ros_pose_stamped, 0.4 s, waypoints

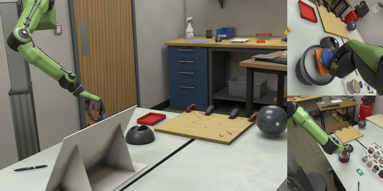R 266 -499 883, 5 -20 -98, 100 -3 6, 20, tips 17 29 124, 23 63 125, 6 64 125, -10 43 55. Base. Camera 134 -2298 1446, 20 95 -25, 97 -22 -5
pose: {position: {x: 0.2663, y: -0.4985, z: 0.8832}, orientation: {x: 0.717, y: 0.690, z: -0.051, w: 0.088}}
gripper: {position: 0.0195}
thumb: {thumb_x: 0.0168, thumb_y: 0.0285, thumb_z: 0.1244}
index: {index_x: 0.0234, index_y: 0.0626, index_z: 0.1246}
middle: {middle_x: 0.0058, middle_y: 0.0635, middle_z: 0.1248}
ring: {ring_x: -0.0101, ring_y: 0.0429, ring_z: 0.0555}
base: {forward: 0.0000, left: 0.0000, turn_left: 0.000}

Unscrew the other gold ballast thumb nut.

pose: {position: {x: 0.2673, y: -0.5004, z: 0.8837}, orientation: {x: 0.714, y: 0.693, z: -0.054, w: 0.089}}
gripper: {position: 0.0277}
thumb: {thumb_x: 0.0169, thumb_y: 0.0244, thumb_z: 0.1244}
index: {index_x: 0.0234, index_y: 0.0656, index_z: 0.1246}
middle: {middle_x: 0.0058, middle_y: 0.0680, middle_z: 0.1246}
ring: {ring_x: -0.0100, ring_y: 0.0421, ring_z: 0.0561}
base: {forward: 0.0000, left: -0.0001, turn_left: 0.000}
